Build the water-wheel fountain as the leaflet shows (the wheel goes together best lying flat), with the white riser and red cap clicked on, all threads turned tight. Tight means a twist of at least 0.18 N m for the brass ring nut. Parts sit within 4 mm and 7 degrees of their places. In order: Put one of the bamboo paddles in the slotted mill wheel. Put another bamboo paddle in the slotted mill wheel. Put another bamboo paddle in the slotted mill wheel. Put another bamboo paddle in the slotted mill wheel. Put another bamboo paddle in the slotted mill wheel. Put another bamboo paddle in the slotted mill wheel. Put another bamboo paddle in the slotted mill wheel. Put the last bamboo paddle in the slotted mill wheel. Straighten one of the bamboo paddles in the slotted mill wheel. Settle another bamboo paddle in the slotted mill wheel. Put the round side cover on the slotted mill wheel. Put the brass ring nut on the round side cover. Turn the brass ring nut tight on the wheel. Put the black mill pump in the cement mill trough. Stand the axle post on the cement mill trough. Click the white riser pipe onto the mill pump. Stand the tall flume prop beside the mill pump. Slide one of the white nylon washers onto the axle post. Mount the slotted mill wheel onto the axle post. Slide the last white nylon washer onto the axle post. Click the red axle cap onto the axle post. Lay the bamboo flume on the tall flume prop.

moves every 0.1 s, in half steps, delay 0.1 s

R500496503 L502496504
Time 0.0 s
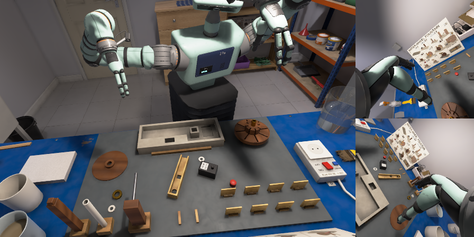C541 R446583391500600500536500407081t513490603i518589604m503590605e399581459 L553553371500600500464500593080t513510603i518411604m503411605e598533441

R502490504e499492502 L501490506
R501478506e498472512 L499476507e493482505
R499462507497500500500e496452517 L500460510497500500500e491464511
R500450510e496440515 L500448510e487456513
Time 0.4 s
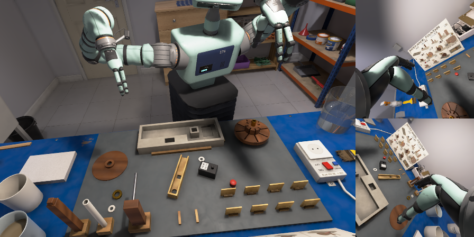C541 R446581391500600500536500407081t513490603i518589604m503590605e399578460 L553551371500600500464500593080t513510603i518411604m503411605e597531441

R501442508e495436506 L501442508e481456510
R500446503e496440502 L502448504e484460507
R503456500e496448502 L503460500e486466504
R503464500e496458502 L501466498e489468504
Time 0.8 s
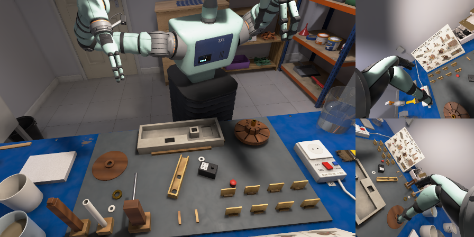C541 R446568393500600499536499407081t513490603i518589604m503590605e398564463 L552538372500600499464501593080t513510603i518411604m503411605e594521445

R502462501e496458499 L503464500e489468504
R503456503e496454499 L503458503e489466504
R503460503e496456499 L502462504e489470501
R502464501500500500500e497460497 L502464501e489472501
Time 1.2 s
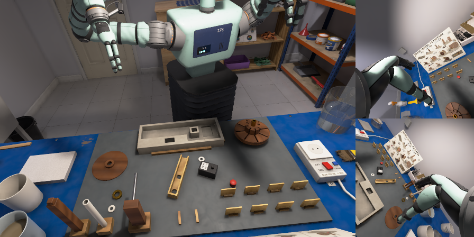C541 R446560392500600499536499407081t513490603i518589604m503590605e397554463 L552530372500600499464501593080t513510603i518411604m503411605e592513446

R503466500e495462496 L504468498500500500500e490474500
R503474500e496466499 L504478498e494478498
R503488500e497484497 L503492500e499492494
R502496501500500500500e499500494 L502500501500500500500
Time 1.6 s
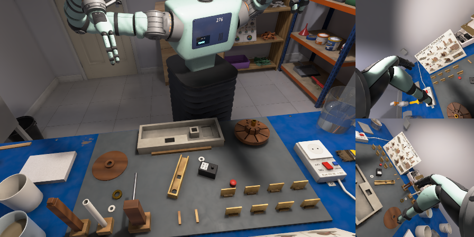C541 R446554392500600500536500407081t513490603i518589604m503590605e396546463 L553525371500600500464500593080t513510603i518411604m503411605e591507446

R502496501
L503494503
hold
hold
